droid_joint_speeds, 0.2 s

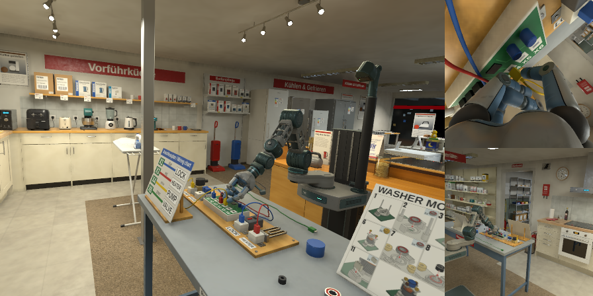R joints 15 -34 23 120 13 -13 13, 744 63 76, 78 4 -62, 62 3 78, 0, tips 0 21 129, 18 0 155, 0 -19 96, -15 0 154. Torso joints 555. Base. Camera 1295 1003 467, -47 -87 -15, -88 47 5

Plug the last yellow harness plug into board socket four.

[-0.01, 0.01, 0.03, -0.02, 0.00, -0.01, 0.00, 1.00, 0.000, 0.000, 0.000, 0.000, 0.000, 0.000, 0.000, 0.000, 0.000, 0.000, 0.000, 0.000, 0.000, 0.000, 0.000, 0.00]
